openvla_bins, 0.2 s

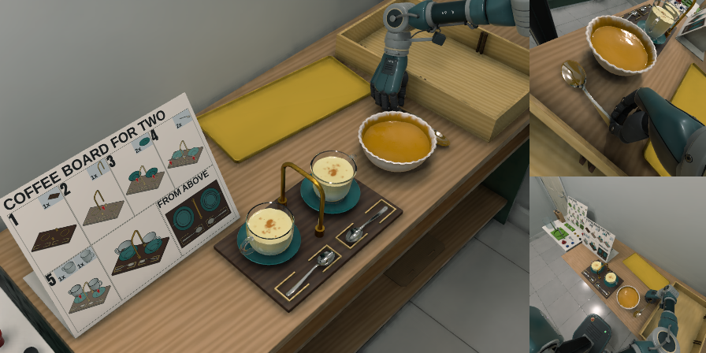R 339 -181 1651, 29 60 75, -54 75 -39, 8, tips 15 35 124, 22 59 125, 5 57 125, -13 52 120, -28 56 109. Base. Camera 1090, -1 -69 -72

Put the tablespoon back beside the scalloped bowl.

128 128 128 128 128 128 89 128 122 128 127 134 128 128 133 128 128 135 128 129 136 128 128 128 128
